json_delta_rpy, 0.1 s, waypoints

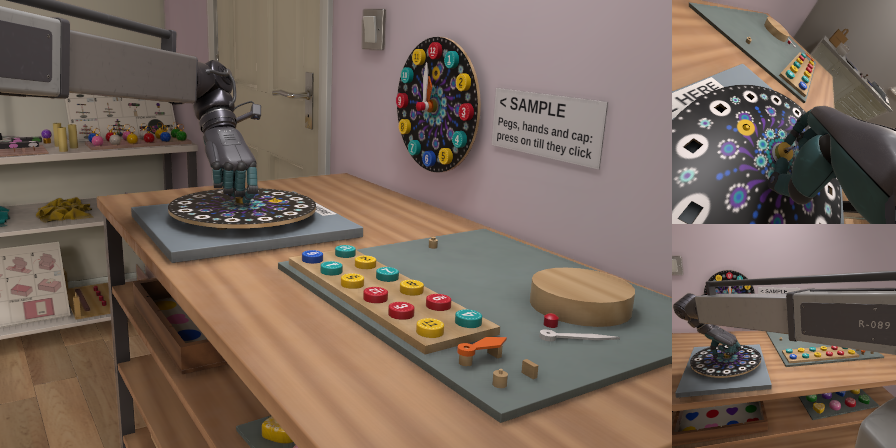R 680 331 43, 1 0 -100, -11 -99 0, 4, tips 17 31 103, 18 66 105, 7 33 70, -8 29 64, -17 31 57. Base. Camera 137 -738 350, 55 79 -27, 82 -57 2

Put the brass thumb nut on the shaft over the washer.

{"arm": {"position": {"x": -0.6, "y": -1.1, "z": 0.1}, "rotation": {"roll": -0.4, "pitch": 0.7, "yaw": -1.4}, "grip": 0.01, "thumb": {"thumb_x": 1.3, "thumb_y": 9.4, "thumb_z": -4.8}, "index": {"index_x": 1.0, "index_y": -7.9, "index_z": -3.1}, "middle": {"middle_x": 0.0, "middle_y": -0.7, "middle_z": 0.7}, "ring": {"ring_x": -0.1, "ring_y": 0.0, "ring_z": -1.2}, "little": {"little_x": 0.5, "little_y": 0.2, "little_z": 0.7}}, "base": {"forward": -0.2, "left": 0.0, "turn_left": 0.0}}
